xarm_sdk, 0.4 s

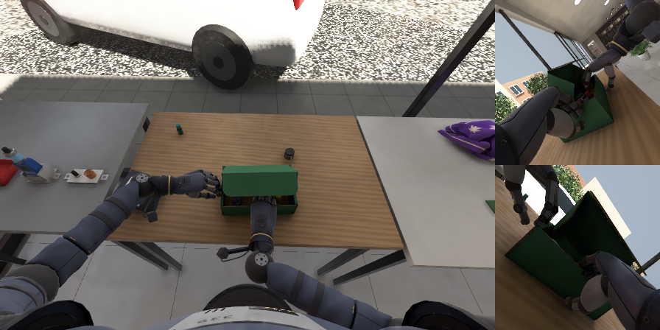R 422 -45 42, 57 -18 -80, 82 5 58, 55, tips 14 11 125, 21 82 126, 4 82 125, -13 82 121, -28 84 109. L 460 110 64, 10 -58 -81, -14 80 -59, 8, tips 15 -35 125, 21 -58 125, 4 -58 125, -13 -59 121, -28 -61 109. Base. Head 0 54. Camera 123 0 706, 58 0 -81, 0 -100 0
right.set_servo_cartesian([422.1, -45.0, 41.6, 144.3, 10.0, 86.3])
right.set_gripper_position(490)
right.move_thumb(14.5, 11.4, 124.6)
right.move_index(20.8, 82.0, 125.8)
right.move_middle(4.1, 81.6, 125.2)
right.move_ring(-12.7, 82.3, 121.4)
right.move_little(-27.8, 84.3, 109.3)
left.set_servo_cartesian([459.6, 109.7, 64.0, -144.0, 0.0, -170.0])
left.set_gripper_position(68)
left.move_thumb(15.2, -35.3, 124.8)
left.move_index(20.7, -58.2, 124.9)
left.move_middle(4.0, -57.8, 125.0)
left.move_ring(-13.0, -58.5, 121.5)
left.move_little(-27.6, -60.9, 109.4)
base.move(0.0, 0.0, 0.0)
head.move(0.1, 54.4)

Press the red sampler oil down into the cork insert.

right.set_servo_cartesian([423.1, -39.8, 41.5, 144.4, 10.0, 86.7])
right.set_gripper_position(488)
right.move_thumb(14.6, 11.5, 124.6)
right.move_index(22.0, 81.7, 125.7)
right.move_middle(4.1, 82.3, 125.2)
right.move_ring(-12.7, 82.5, 121.4)
right.move_little(-27.8, 84.4, 109.3)
left.set_servo_cartesian([459.4, 108.5, 63.9, -144.0, 0.1, -170.2])
left.set_gripper_position(88)
left.move_thumb(15.7, -35.3, 124.8)
left.move_index(20.6, -58.3, 124.9)
left.move_middle(3.8, -63.4, 126.9)
left.move_ring(-13.0, -58.7, 121.5)
head.move(0.0, 54.3)
